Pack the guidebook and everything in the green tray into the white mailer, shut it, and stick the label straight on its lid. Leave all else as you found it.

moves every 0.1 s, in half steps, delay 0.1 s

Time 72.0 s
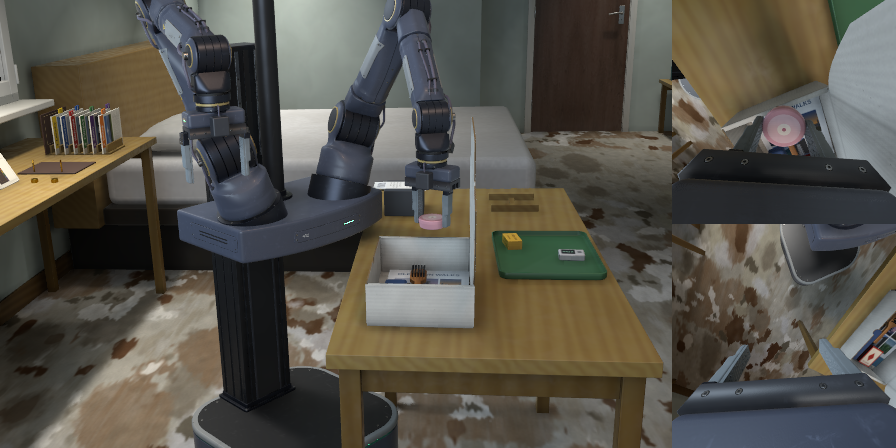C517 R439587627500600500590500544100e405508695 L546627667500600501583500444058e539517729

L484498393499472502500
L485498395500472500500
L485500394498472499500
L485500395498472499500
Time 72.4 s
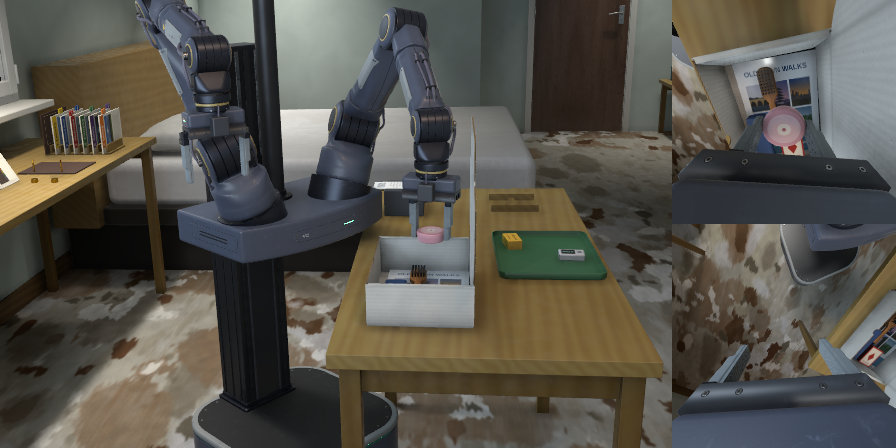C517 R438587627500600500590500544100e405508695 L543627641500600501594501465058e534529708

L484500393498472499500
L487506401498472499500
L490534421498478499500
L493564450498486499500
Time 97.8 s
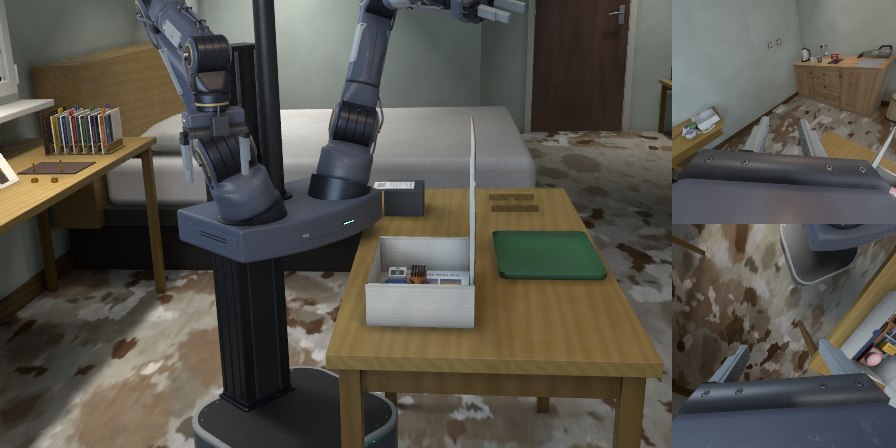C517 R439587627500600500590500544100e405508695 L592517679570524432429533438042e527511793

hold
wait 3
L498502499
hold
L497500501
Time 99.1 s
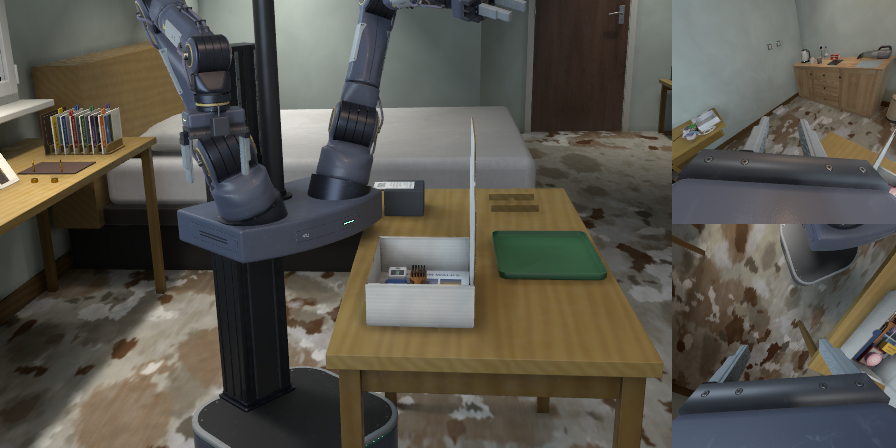C517 R439587627500600500589500545100e405508693 L592517680570524433429533438042e525511793

B500480534
B501474545
B501469555
B502464563
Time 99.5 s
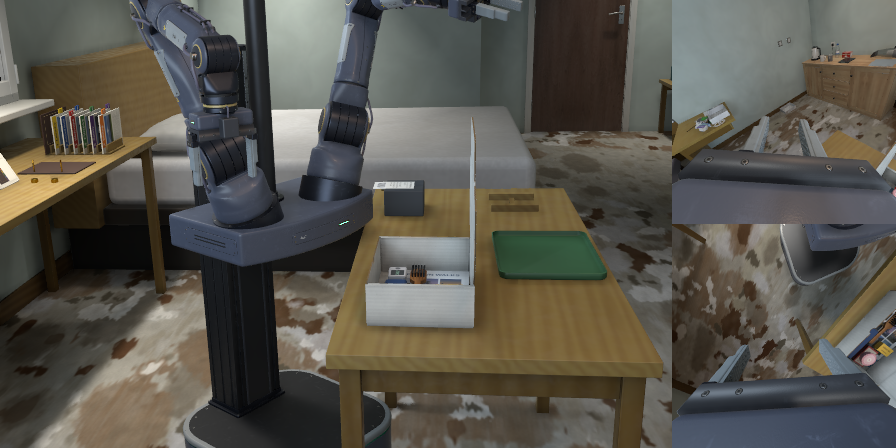C517 R444587620500600500585500553100e404508684 L592517687576524439435533432042e516511793

B502460570
B502457575
B502456577
B503455580
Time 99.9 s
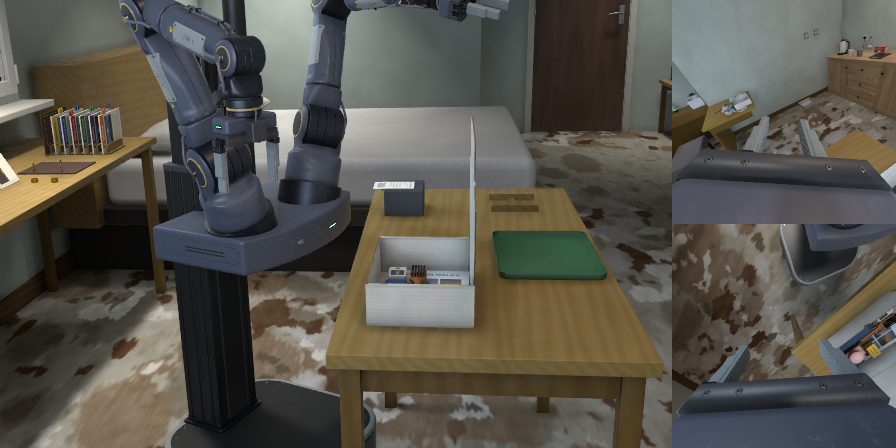C517 R459587605500600500571500571100e406508655 L588517704588524458452533419042e487511790

B503454582
B503455579
B502457574
B502460570
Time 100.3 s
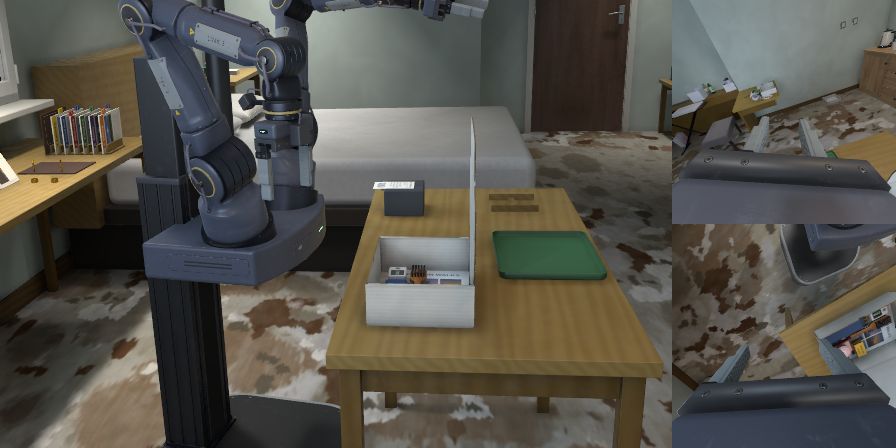C517 R476587595500600500555500584100e413508636 L581517718594524477470533411042e467511783

B502463565
L500500500 B502468555
B501473548
B500480536
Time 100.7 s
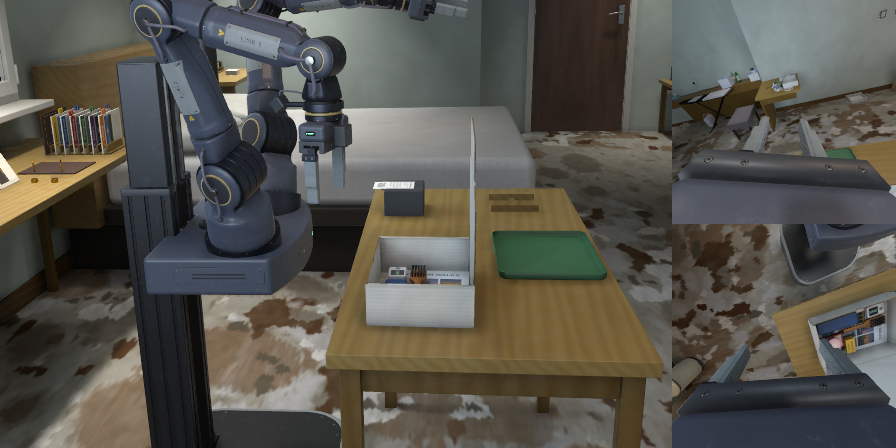C517 R495587588500600500536500593100e425508614 L572517731597524498490533406042e445511769

B500485526
B500492514
hold
hold
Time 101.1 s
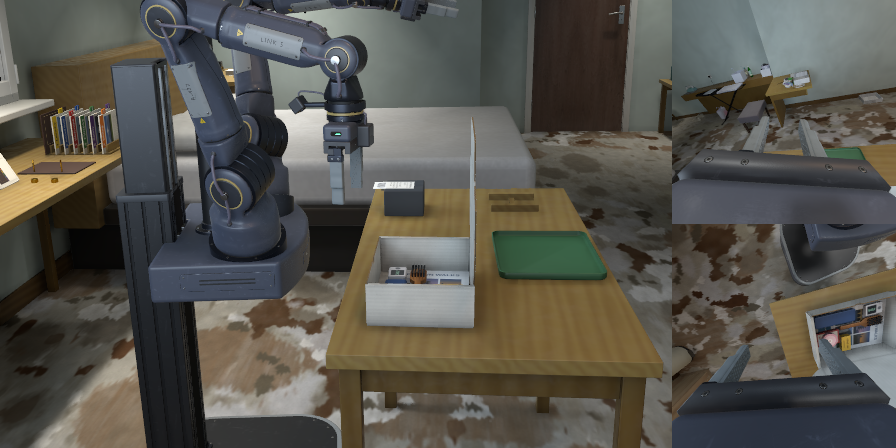C517 R501587587500600500530500596100e428508610 L568517734597524504496533406042e441511765

hold
hold
hold
R498502499 L498502499
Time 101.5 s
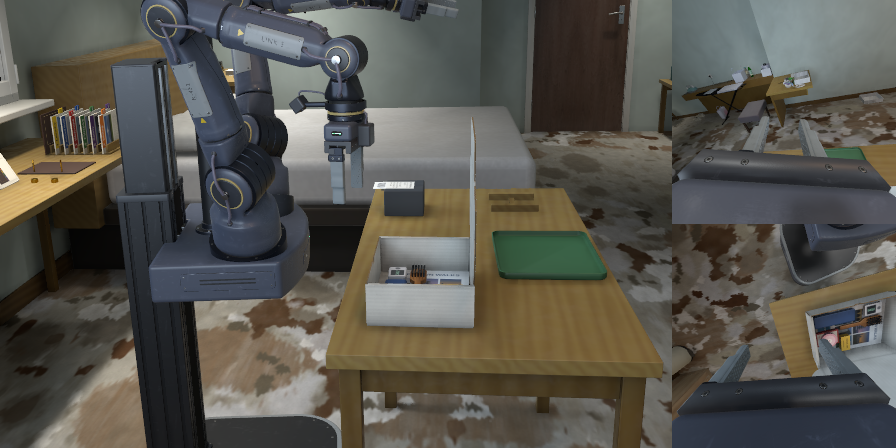C517 R501587588500600500530500595100e428508610 L568517735597524504496533406042e441511766

R497512501e500514500 L497512501e500514500
R499528502e500530500 L497528501e500530500
R500542500e500542500 L499542502e500542500
R500552500e503542499 L500550500e500542500
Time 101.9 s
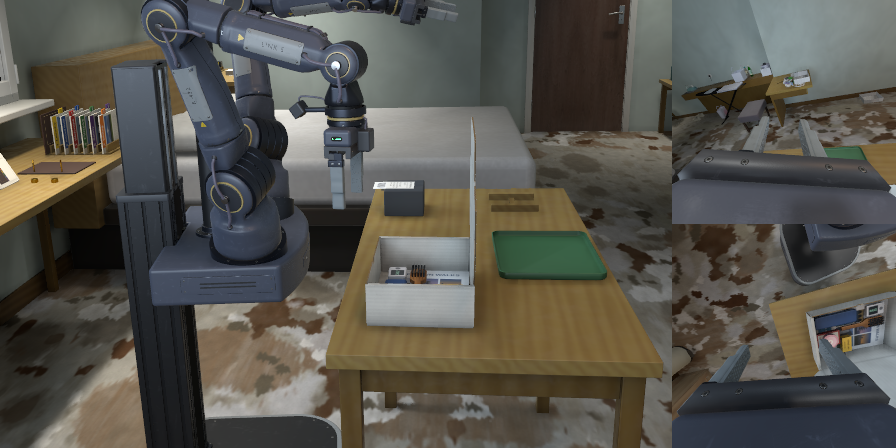C517 R500590588500600500530500595100e428511610 L568520735597524504496533406042e441514766

R498552499e503542499 L498552499e500542500
R498544499e500542500 L498544499e500542500
R498540499e500542500 L497540501e500542500
R499540502e500542500 L497540501e500542500
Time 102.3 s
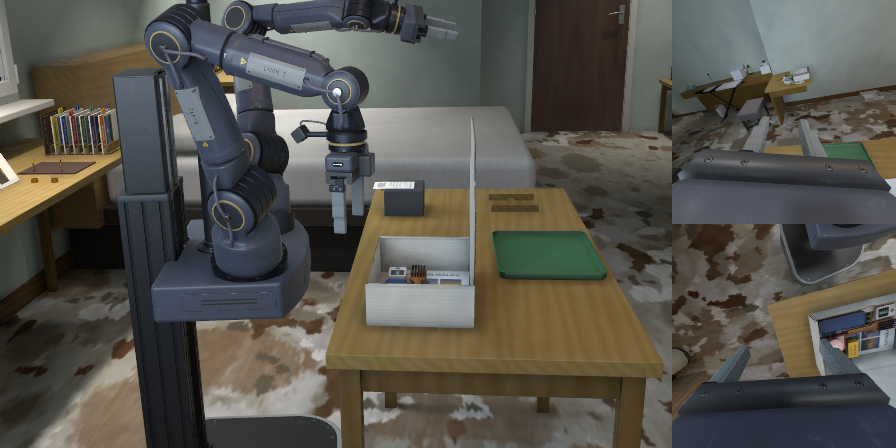C517 R501601588500600500530500595100e429520610 L568531735597524504496533406042e441523766

R499538502e500540500 L497538501e500540500
R497538501e499542502 L498538499e500542500
R498530499e497542501 L500530500e503542499
R500518500e496534500 L500520500e503534499
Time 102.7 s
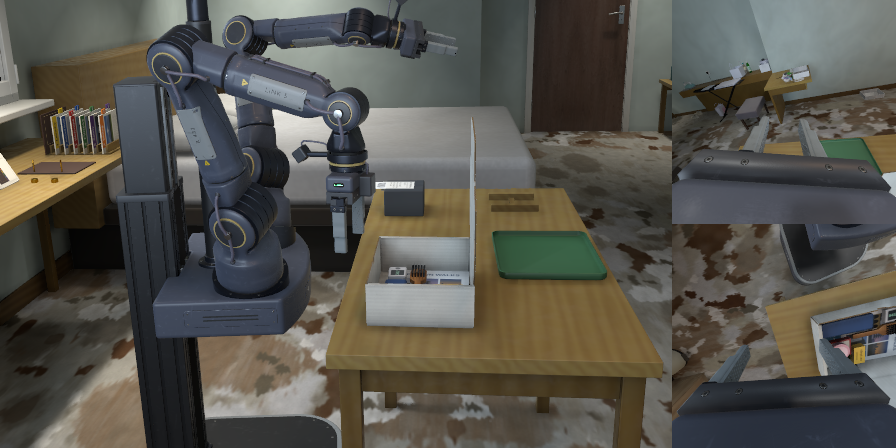C517 R500609588500600500530500595100e429528610 L568539735597524504496533406042e441531766

hold
hold
L497498501
L497500501
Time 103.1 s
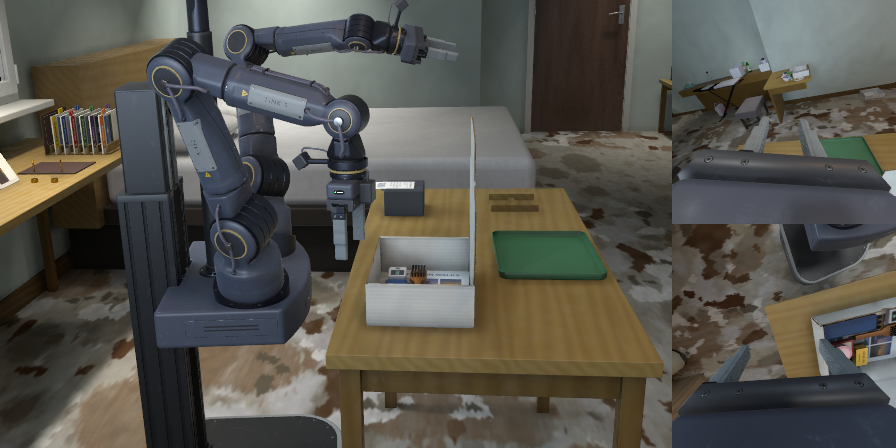C517 R501612588500600500530500595100e428533610 L569542735597524504496533406042e441536766

hold
L498498499
L501494498505502498500
L503484493512508492500
L507472488521512485500
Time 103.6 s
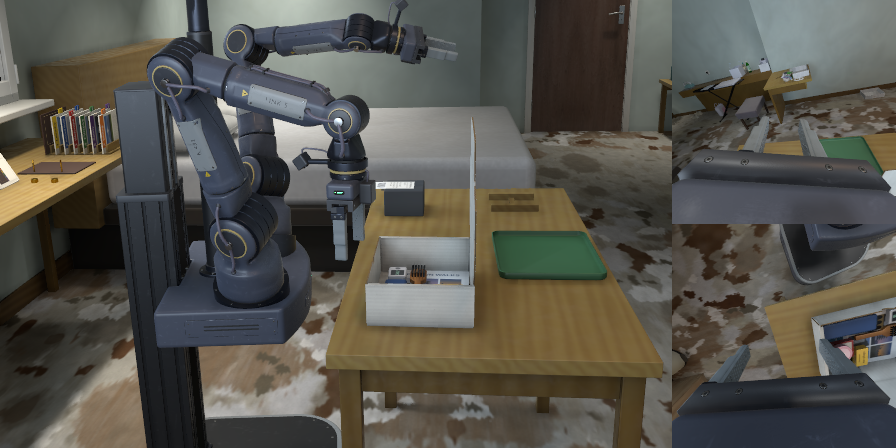C517 R501612588500600500530500595100e428533610 L569541735597523504495535406042e441536766

L507462481531516480500
L507454471542522475500
L503448460549526472500
L498446450560530467500
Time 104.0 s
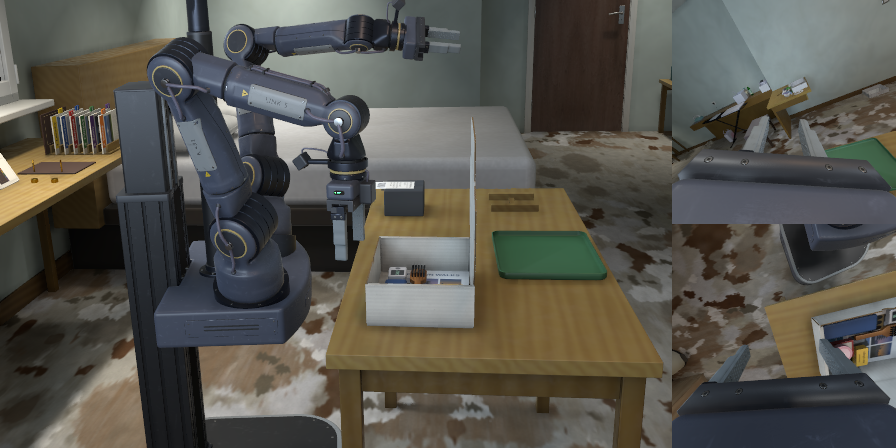C517 R501612588500600500530500595100e428533610 L570534731599510496491555417042e441536765

L490452438569534465500
L481464428579538462500
L473480421583542462500
L463502417590544462500
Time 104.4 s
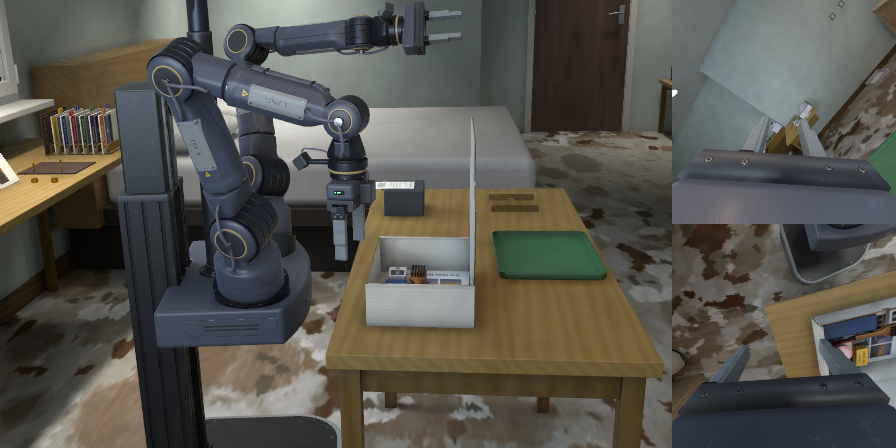C517 R501612588500600500530500595100e428533610 L569524718596493472494590457042e441535765

L453528415596546462500
L445556421602550462500
L440580438601552466500
L436604460601554471500
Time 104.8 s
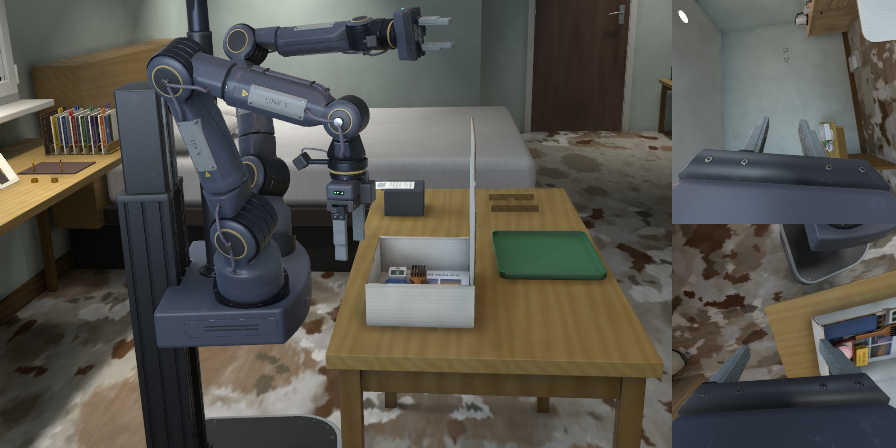C517 R501612588500600500530500595100e428533610 L560530700579501438518596524042e441535765

L432624482604556476500
L431634512603556484500
L433636541598554491500
L434626565591552497500
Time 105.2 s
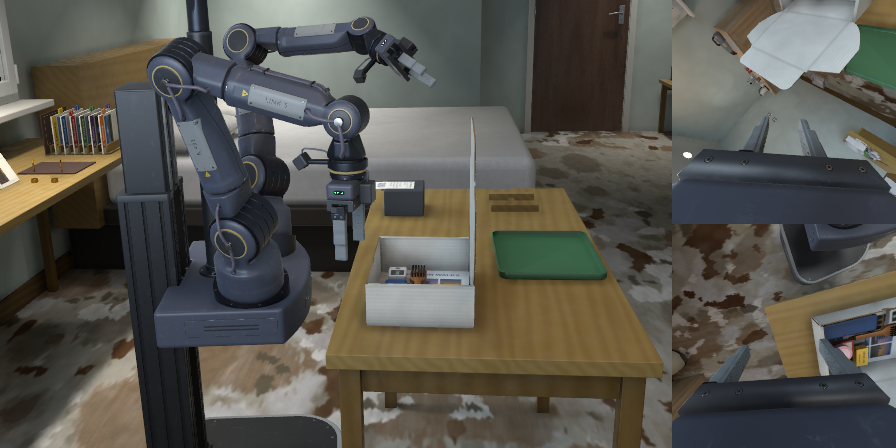C517 R501612588500600500530500595100e428533610 L546555696554542427552552568042e441535764

L433614584587552503500
L436596600580548509500
L442576606571542515500
L444560607564536518500
